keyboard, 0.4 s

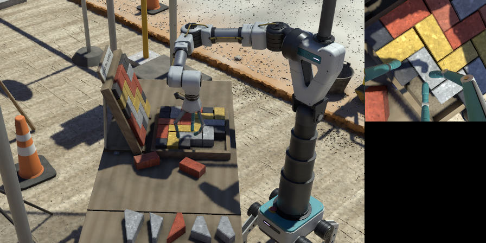R 46 1350 1832, 1 99 14, 91 -7 40, 51, tips 0 -65 200, 14 8 199, -13 8 199. Base. Camera 2288, 0 58 82, 100 0 0

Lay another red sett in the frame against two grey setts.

> a59 f1 s44 k2 e29 j3
